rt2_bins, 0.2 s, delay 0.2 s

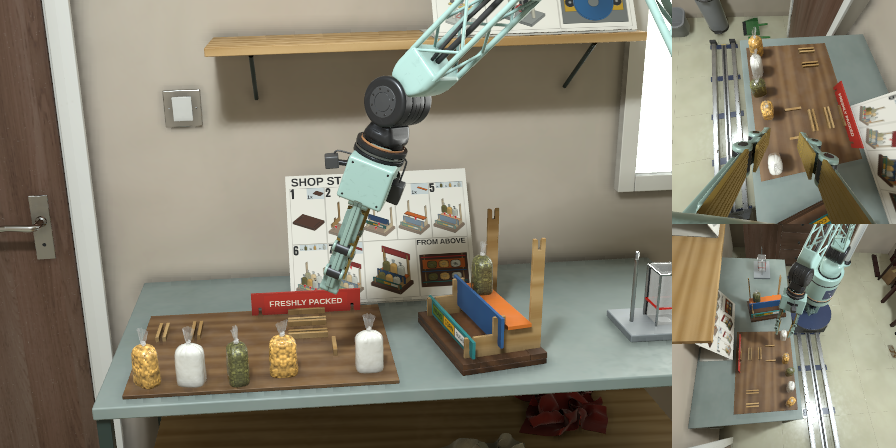R 453 -665 197, 24 -26 -94, -64 -76 5, 55. Base. Camera 1064 609 743, -41 -86 -31, -90 44 -3

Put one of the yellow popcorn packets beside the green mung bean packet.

0 149 125 115 130 126 145 176 128 128 128
